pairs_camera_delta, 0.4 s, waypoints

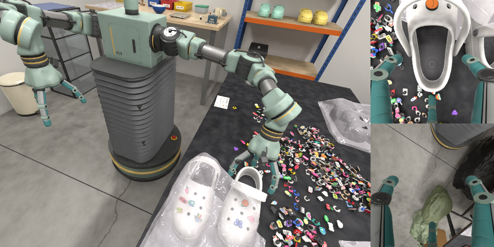R -435 -56 618, -7 76 64, 93 29 -23, 142, tips 0 -82 147, 71 41 147, -71 41 147. L 224 171 610, -19 88 44, -98 -13 -16, 130, tips 0 74 147, 63 -37 147, -63 -36 147. Camera 583, 7 -76 -64

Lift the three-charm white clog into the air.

R: position x=+0 y=+0 z=+1 rotation rx=-0.1 ry=+0.0 rz=+0.0 | L: position x=-6 y=+27 z=+14 rotation rx=+0.1 ry=+0.0 rz=+0.0 grip=-4 thumb thumb_x=+0 thumb_y=-2 thumb_z=+0 index index_x=-1 index_y=+1 index_z=+0 middle middle_x=+1 middle_y=+1 middle_z=+0
